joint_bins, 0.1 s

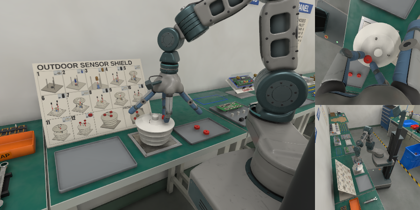R joints 33 -80 8 121 0 51 63, 415 141 112, 0 0 -100, 96 -28 0, 26, tips 0 -23 158, 124 0 138, 0 22 157, -124 0 138. Torso joints 538. Base. Camera -136 396 411, 85 -34 -40, -35 -94 5

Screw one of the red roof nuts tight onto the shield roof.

128 128 128 128 128 128 90 44 128 128 128 128 128 128 128 128 128 128 128 128 128 128 128 128
